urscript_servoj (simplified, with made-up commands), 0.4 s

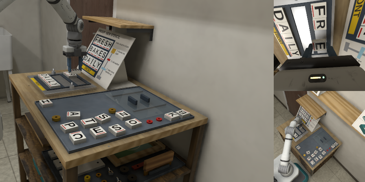R joints -35 54 73 0 53 -53, 600 385 80, 0 0 -100, 100 -3 0, 47. Torso joints 546. Base. Camera 72 -747 434, 61 71 -35, 78 -62 9
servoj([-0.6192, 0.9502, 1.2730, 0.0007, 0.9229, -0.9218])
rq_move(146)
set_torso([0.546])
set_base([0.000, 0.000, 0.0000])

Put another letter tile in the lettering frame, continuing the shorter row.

servoj([-0.6393, 1.0320, 1.1724, 0.0044, 0.9344, -0.9027])
rq_move(165)
set_base([0.000, 0.000, -0.0001])
